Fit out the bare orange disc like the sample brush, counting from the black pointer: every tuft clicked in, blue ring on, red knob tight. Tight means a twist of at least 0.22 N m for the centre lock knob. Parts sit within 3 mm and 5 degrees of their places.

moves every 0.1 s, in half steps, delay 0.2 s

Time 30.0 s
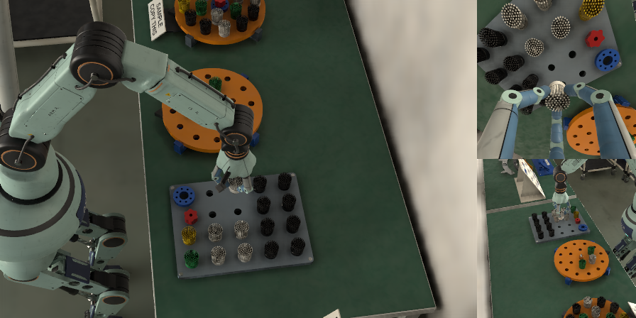C557 R507875476500600500441501581028t500481645i520511645m480512645e435760478

R470500595
R467500597
R467500597502504500500
R467500597
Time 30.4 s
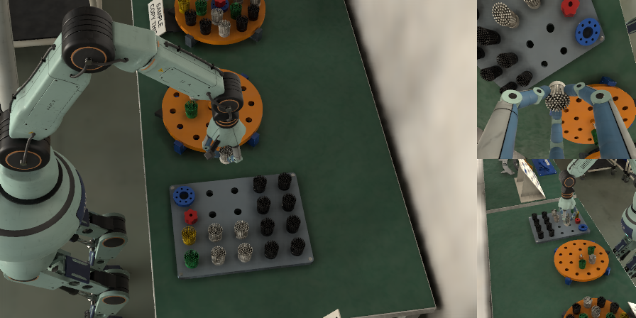C557 R500875497500600499443501582028t500481645i520511645m480512645e431758485

R470500595502502502500
R472500592502502502500
R475502584502504500500i466482475
R479508564
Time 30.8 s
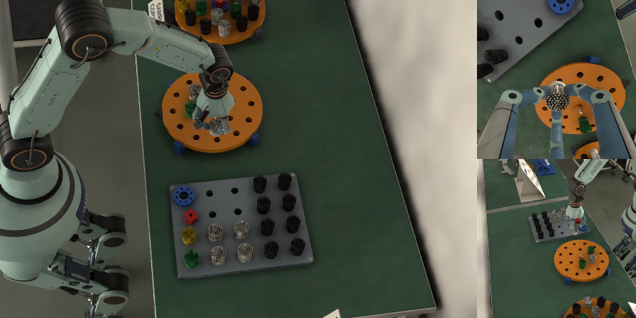C557 R493875519500600499444501583028t500481645i520511645m480512645e429758492

R486512541
R494508519
hold
hold
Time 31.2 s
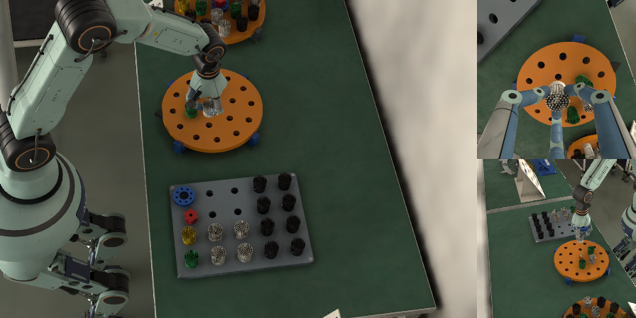C557 R489876531500600500446500584028t500481645i519511645m479512645e429759496

hold
hold
R500526496
R501550494i465483475
